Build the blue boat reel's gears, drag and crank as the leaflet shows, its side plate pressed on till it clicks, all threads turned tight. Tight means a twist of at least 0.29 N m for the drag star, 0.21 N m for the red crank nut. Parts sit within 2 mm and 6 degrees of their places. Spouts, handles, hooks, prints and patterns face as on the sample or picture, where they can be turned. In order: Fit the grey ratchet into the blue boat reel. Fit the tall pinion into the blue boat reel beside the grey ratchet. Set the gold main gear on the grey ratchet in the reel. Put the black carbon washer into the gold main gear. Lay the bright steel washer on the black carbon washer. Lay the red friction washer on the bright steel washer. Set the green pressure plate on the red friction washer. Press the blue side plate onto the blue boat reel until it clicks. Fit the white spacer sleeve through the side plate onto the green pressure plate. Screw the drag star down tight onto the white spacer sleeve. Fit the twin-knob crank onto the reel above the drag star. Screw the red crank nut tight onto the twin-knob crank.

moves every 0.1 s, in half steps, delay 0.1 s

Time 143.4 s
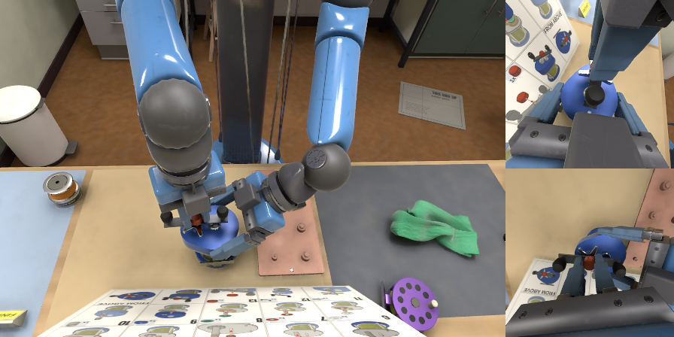C552 R480621316500600500600500508020e456551391 L486633316423562483479500598085e543560396

R500500500498616501500
R499500498500614500500
R499498498500614500500
R499500498498616501500
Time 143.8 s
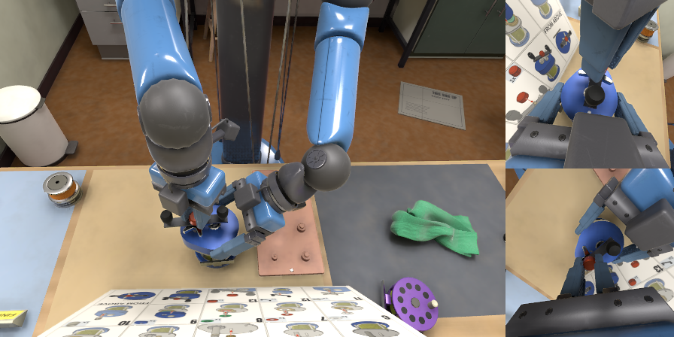C552 R481621316500600500577500437020e455551391 L486633316423562483479500598085e543560396

R499500498498616501500
R499500498498616501500
R499500498500614500500
R498500501500614500500
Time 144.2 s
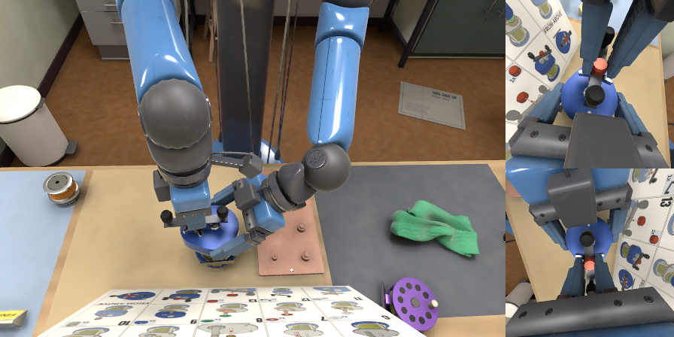C552 R481621316500600500491500400020e456551391 L486633316423562483479500598085e543560396

R498498501498616501500
R498500501498616501500
R498500501500606500500
R498498501500568500500
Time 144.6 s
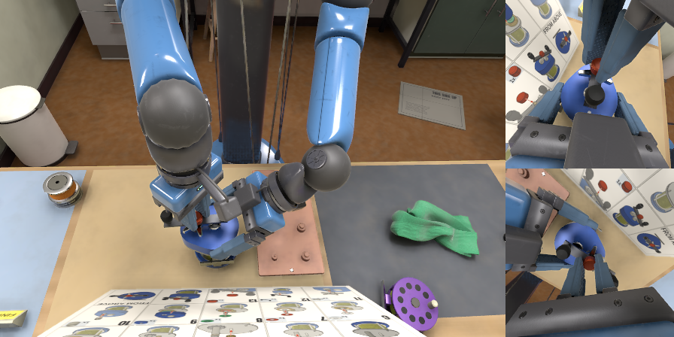C552 R480621316500600500422500437020e455551391 L486633316423562483479500598085e543560396

hold
hold
hold
R498498501501500502510
R500498500501500502506
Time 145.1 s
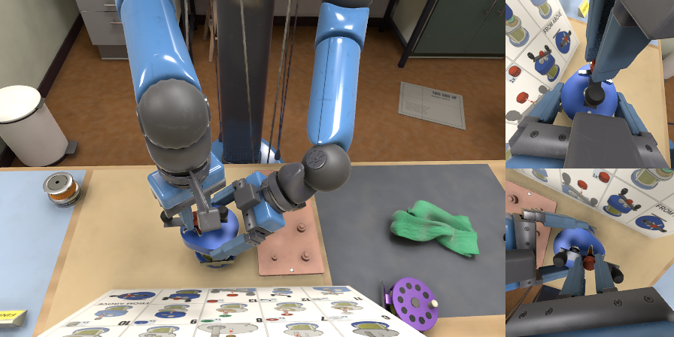C552 R480621316501600500419500441020e455551391 L486633316423561483479500598085e543560396

hold
hold
R499500503500472500500
R501500502500426500500
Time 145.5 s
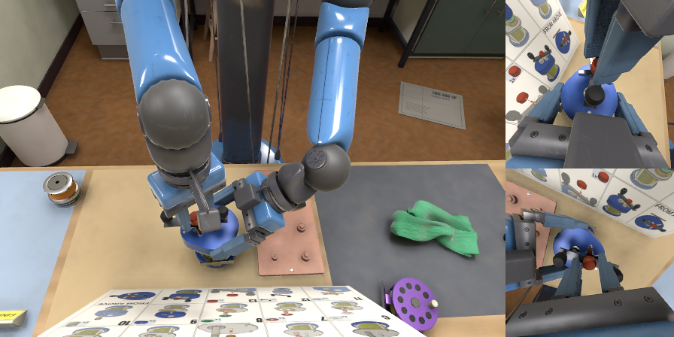C552 R480620316500600500424500435026e455551391 L486633316423561483479500598085e543560396

R500500500500396500500
R500500500500388500500
R500500500500386500500
R500500500500384500500
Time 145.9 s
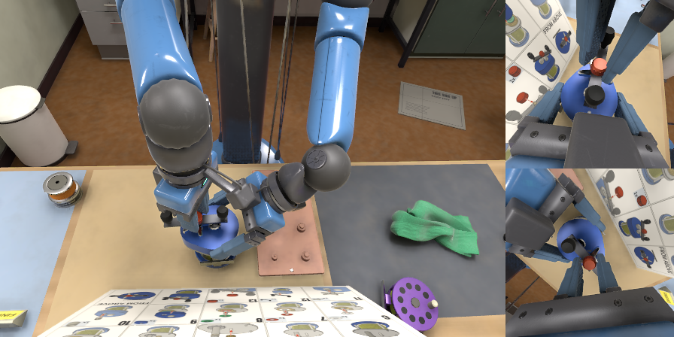C552 R480621316500600500485500401026e456551391 L486633316423561483479500598085e543560396

R500500500500384500500
R500500500502386499500
R500498500502386499500
R500498500500384500500
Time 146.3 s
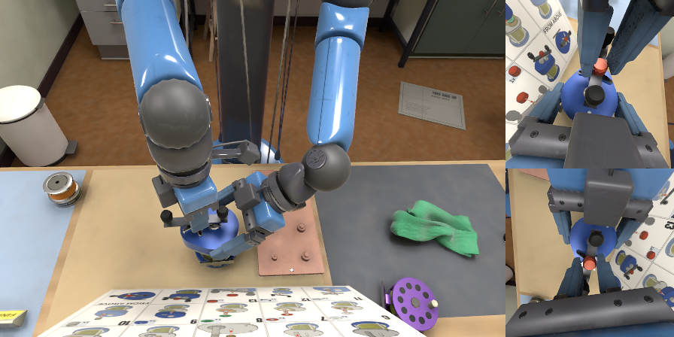C552 R480621315500600500566500425026e455551391 L486633316423561483479500598085e543560396

R501500502500384500500
R501500502500384500500
R500500500500386500500
R500500500500386500500
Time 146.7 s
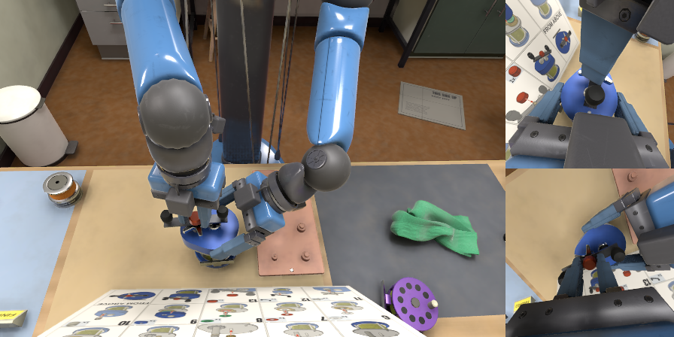C552 R480621316500600500600500502026e455551391 L486633316423561483479500598085e543560396

R500498500500386500500
R500498500500384500500
R500500500500384500500
R500500500500386500500
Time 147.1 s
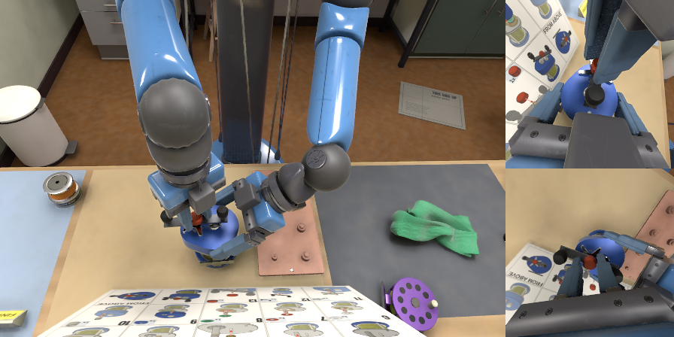C552 R480621316500600500563500578026e455551391 L486633316423561483479500598085e543560396

R500500500500386500500
R500498500500384500500
R500498500500384500500
R500500500500386500500
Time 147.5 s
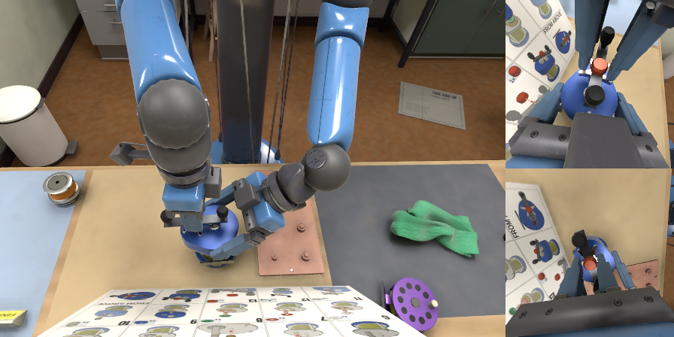C552 R480621315500600500481500598026e455551391 L486633316423561483479500598085e543560396

R501500502500386500500
R501500502500384500500
R500500500500384500500
R500500500500386500500
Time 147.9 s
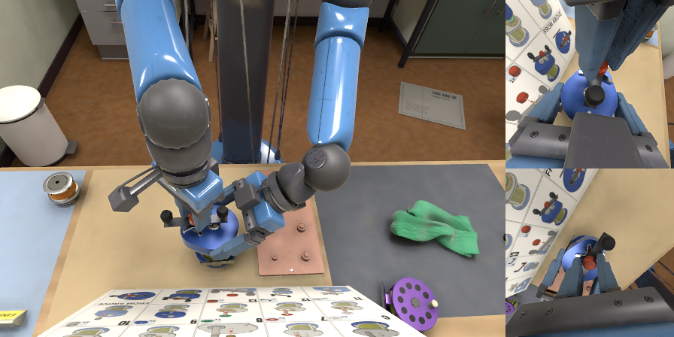C552 R480621316500600500408500539026e455551391 L486633316423561483479500598085e543560396

R500498500500412500485
R500498500500456500500
R500500500
hold
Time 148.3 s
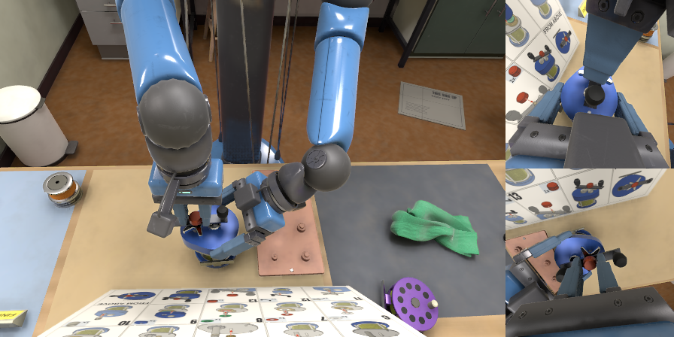C552 R480621315500600500400500499021e455551391 L486633316423561483479500598085e543560396

hold
hold
R500500500500526500500
R500500500500572500500
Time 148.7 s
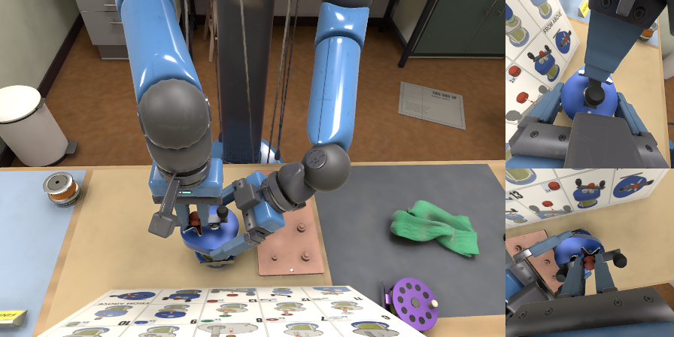C552 R480621315500600500400500506020e455551391 L486633316423561483479500598085e543560396

R500500500500604500500
R501500502500614500500
R501500502500616500500
R501500502500616500500
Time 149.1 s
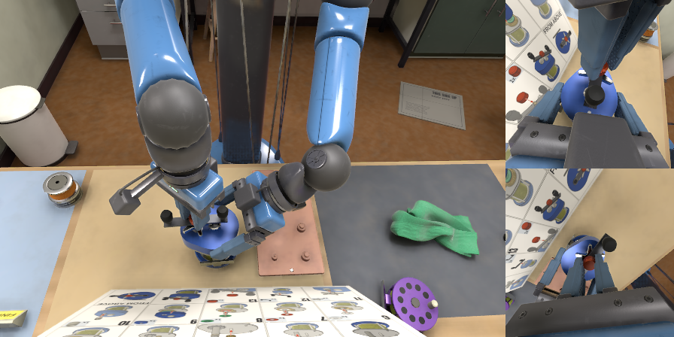C552 R480621316500600500437500578020e455551391 L486633316423561483479500598085e543560396

R500500500500614500500
R500500500500614500500
R500500500498616501500
R502500499498616501500
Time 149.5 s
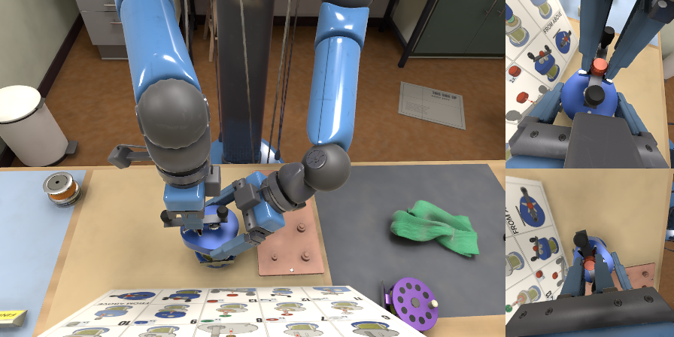C552 R480621316500600500519500598020e455551391 L486633316423561483479500598085e543560396

R502500499500616500500
R502500499500614500500
R502500499500614500500
R502500499500616500500
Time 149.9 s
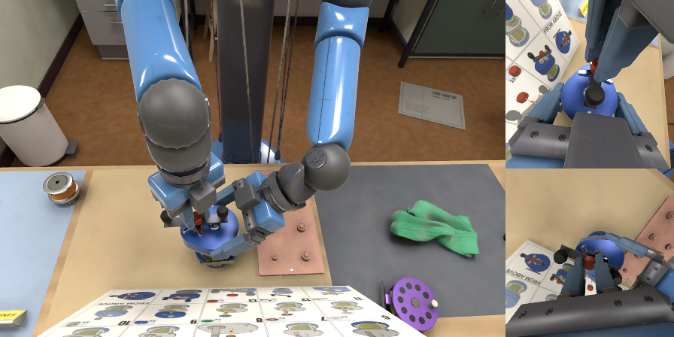C552 R480621316500600500587500549020e455551391 L486633316423561483479500598085e543560396

R502500499498616501500
R499500498498614501500
R499500498500614500500
R499500498500616500500
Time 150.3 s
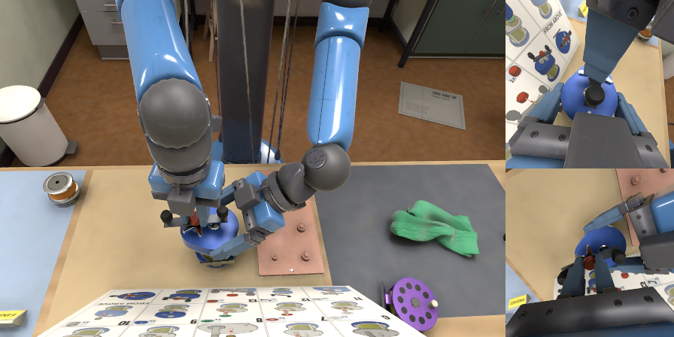C552 R480621316500600500594500465020e455551391 L486633316423562483479500598085e543560396

R499500498498616501500
R499500498498616501500
R499500498500614500500
R499500498500614500500
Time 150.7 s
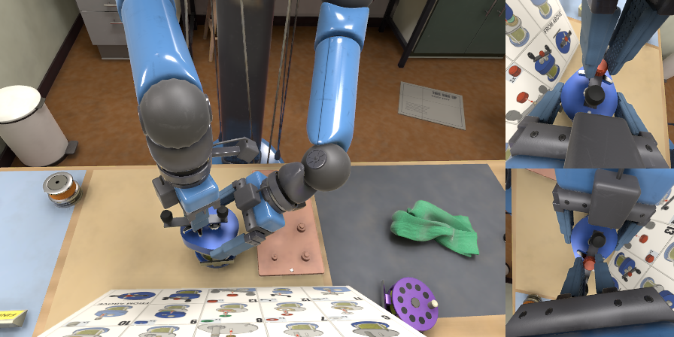C552 R481621316500600500534500406020e455551391 L486633316423562483479500598085e543560396

R499500498500616500500
R499500498498618501500
R500500500500474500500
L500500500500500500500
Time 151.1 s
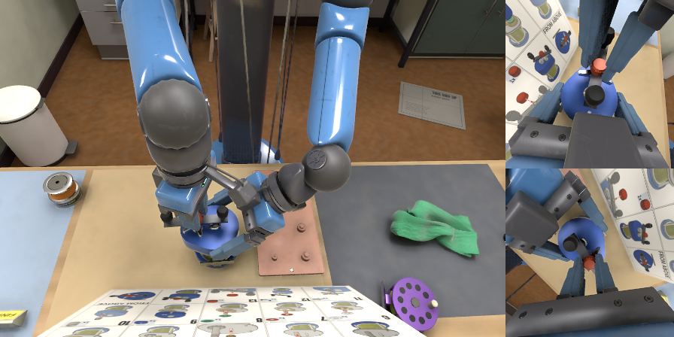C552 R480621316500600500481500402021e455551391 L486633316423561483478500598085e543560396

hold
hold
hold
R500500500500530500500
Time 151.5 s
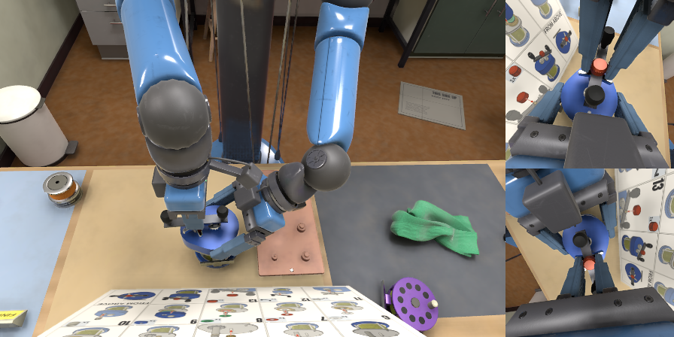C552 R480621316500600500503500400020e455551391 L486633316423562483479500598085e543560396

R500500500500558500500
R500500500500568500500
R500500500500564500500
R500500500500540500500
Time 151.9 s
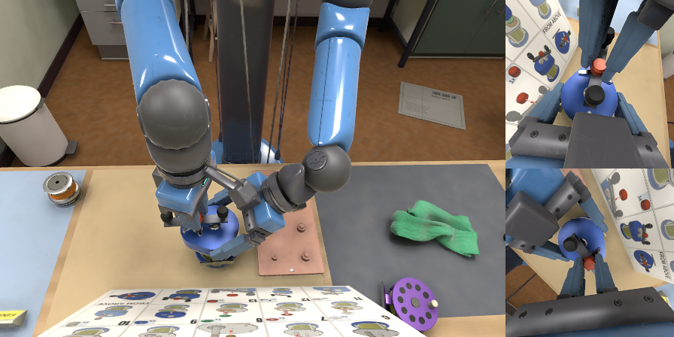C552 R480621316500600500460500408020e455551391 L486633316423562484480500598085e543559395

R500500500500516500500
hold
hold
R500500500500526500500
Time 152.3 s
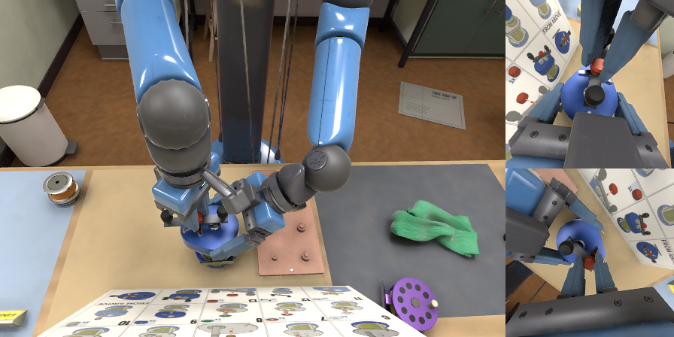C552 R481621316501600500454501411020e455551391 L486633316423562484480500598085e543559395

R500500500500548500500
R500500500500536500500
hold
hold
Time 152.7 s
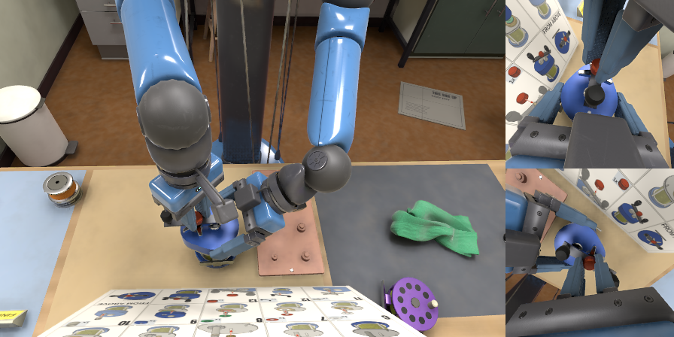C552 R481621316501600500436501423020e455551391 L486633316423562484480500598085e543559395

R500500500500502500510
R500500500500502500506
hold
hold
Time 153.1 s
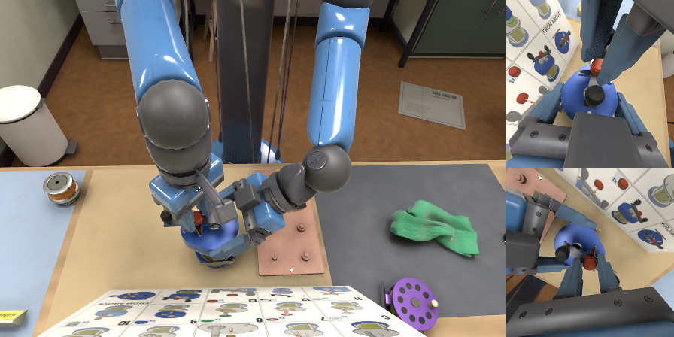C552 R481621316501600500435501424030e455551391 L486633316423562484479500598085e543560395

R500498500500494500500
R500498500500464500500
R500500500500430500500
R500500500500414500500
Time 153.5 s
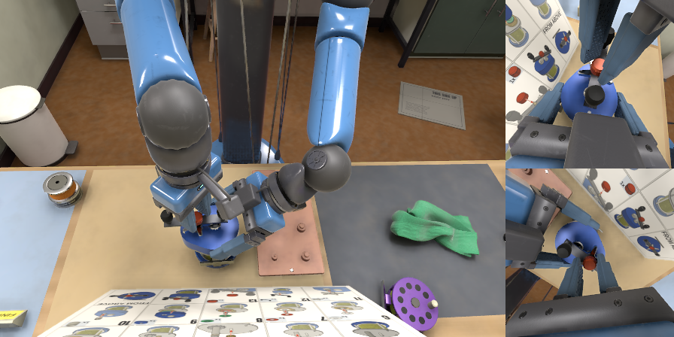C552 R481621316500600500458501409026e455551391 L486633316423562484479500598085e543560396

R500500500500418500500
R501500502500448500500
hold
hold
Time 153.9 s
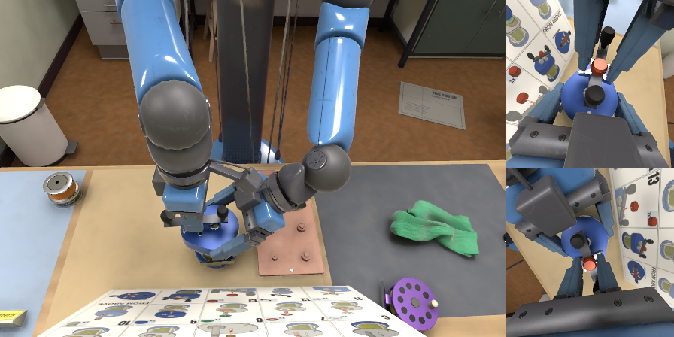C552 R481621316500600500496500400026e456551391 L486633316423562484479500598085e543560396

R500500500500500500485
hold
hold
hold
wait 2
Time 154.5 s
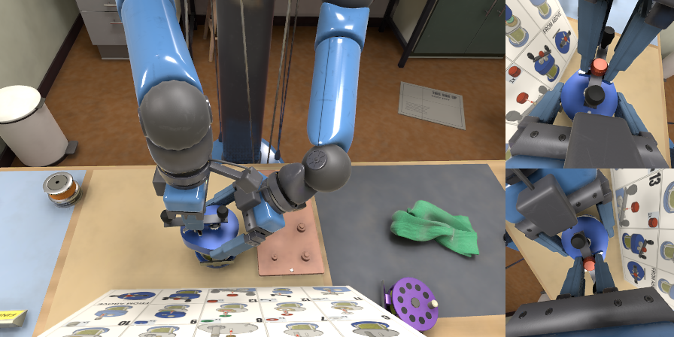C552 R481621316500600500497500400020e456551391 L486633316423562484479500598085e543560396

R500498500500506500500
R500498500500528500500
R500498500500552500500
R500498500500564500500
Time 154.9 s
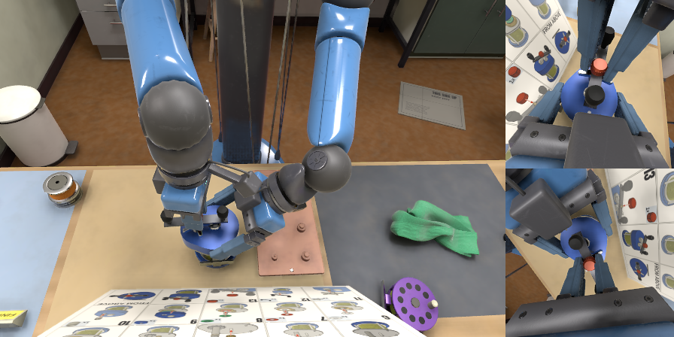C552 R481621316500600500477501403021e456551391 L486633316423562484480500598085e543559395

R500500500500562500500
R500500500500538500500
hold
R498500501500504500500
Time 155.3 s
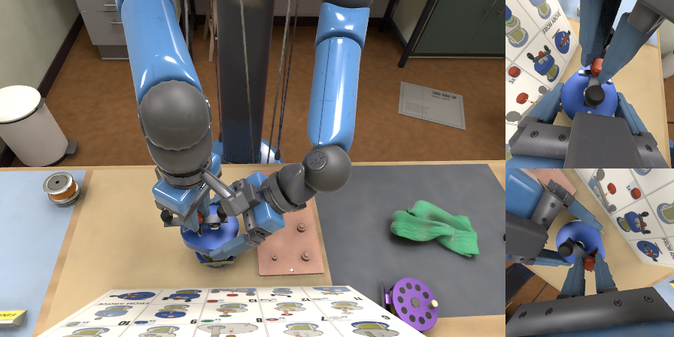C552 R481621316501600500451501413020e456551390 L486633316423562484480500598085e543559395

hold
R498500501500506500500
R498500501500518500500
R500500500500532500500
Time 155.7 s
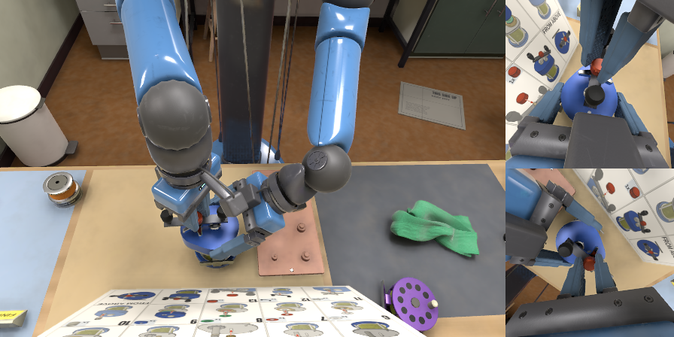C552 R481621316501600500446501416020e455551391 L486633316423562484480500598085e543559395

R500500500500538500500
R500500500498538501500
R500500500498538501500
R500500500500536500500
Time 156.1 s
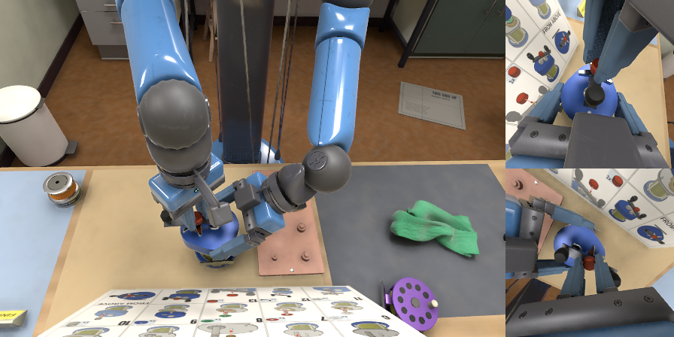C552 R481621316500600500425500434021e455551391 L486633316423562484480500598085e543559395

R500500500500522500500
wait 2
R500498500500500500510 L500500500500498500510
R500498500500500500506
hold
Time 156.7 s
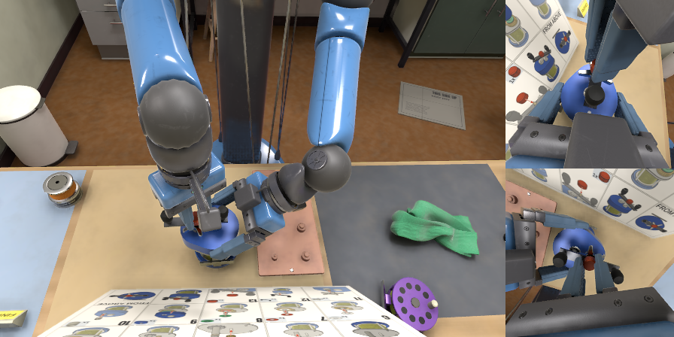C552 R481621316500600500419500441020e455551391 L486633316423562484479500598085e543560396

hold
hold
hold
R500498500 L500498500
R501482502 L507492503
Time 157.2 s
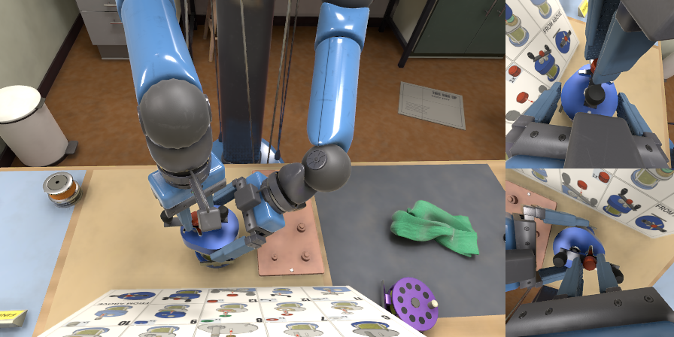C552 R481621315500600500419500441026e455551391 L486633316423562483479500598094e543560396

R499462503500500500534 L518482505
R497436507496500498500 L530468507
R495422515491500497500 L543458511
R492442529478498492500 L546454513
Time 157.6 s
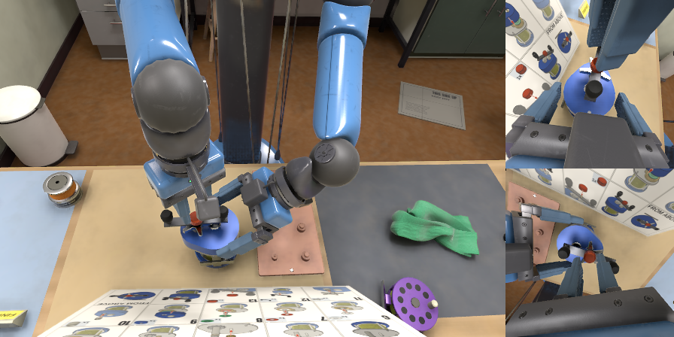C552 R480608317502600496419499441032e454554395 L492627317423562483479500598094e545562401

R487472539468496492500 L545456511
R484488546465496489500 L534464509
R486492545465496489500 L520478506
R486494540465494489500 L508490502
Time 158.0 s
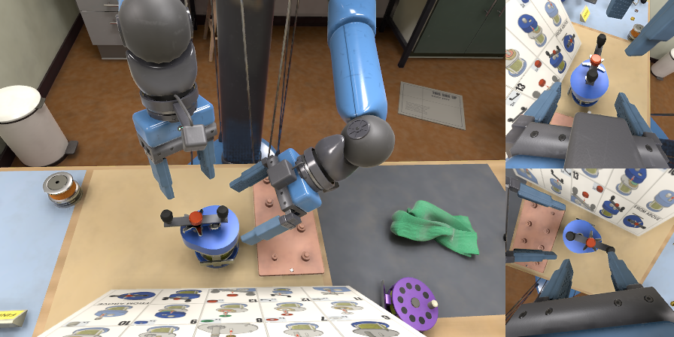C552 R477604326510595471420490440060e447562417 L500619319423562483479500598094e547563406

R488494536466492491500
R490496528474494493500
R495496518483498496500
R497498507492500498500
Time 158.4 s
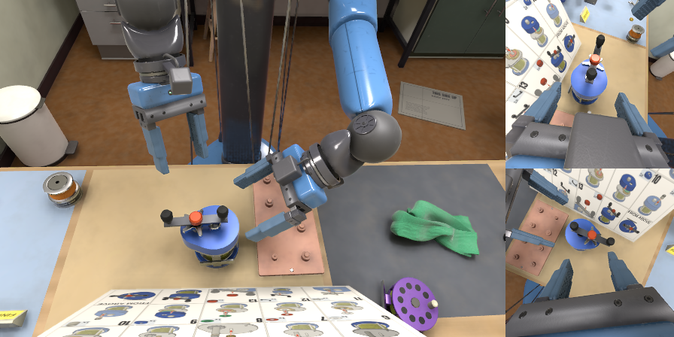C552 R475602332516588455422483440060e441565434 L500619319423562483479500598094e547563406

R499500503
hold
hold
hold
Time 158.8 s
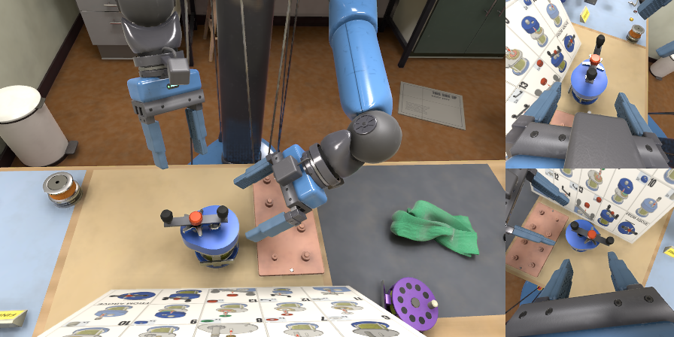C552 R475602332516587453422482440060e441565435 L500619319423562483479500598094e547563406

hold
hold
hold
hold
hold
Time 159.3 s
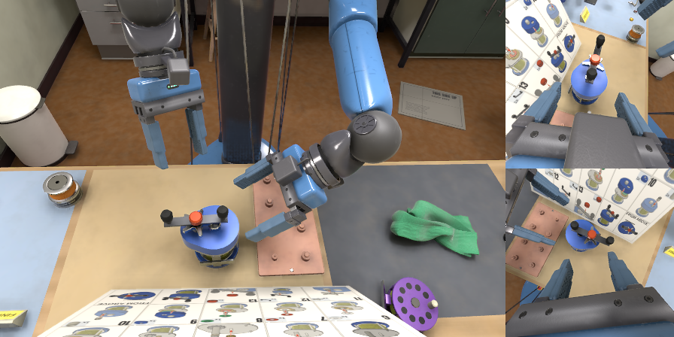C552 R475602332516587453422482440060e441565435 L500619319423562483479500598094e547563406

hold
hold
hold
hold
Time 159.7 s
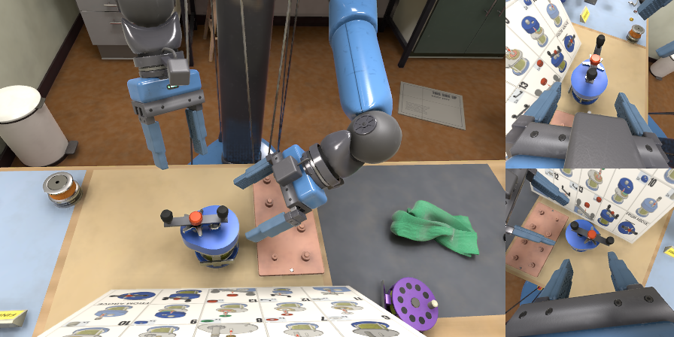C552 R475602332516587453422482440060e441565435 L500619319423562483479500598094e547563406

hold
hold
hold
hold
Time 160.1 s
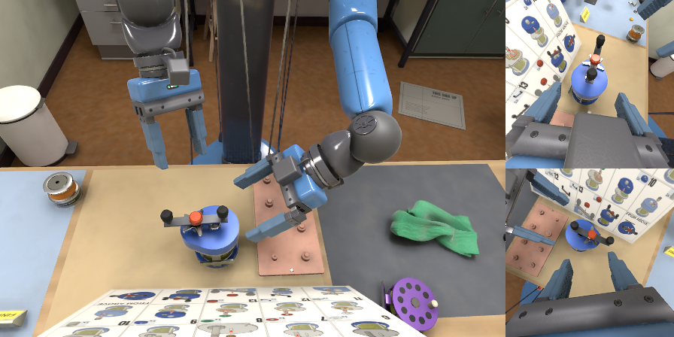C552 R475602332516587453422482440060e441565435 L500619319423562483479500598094e547563406

done
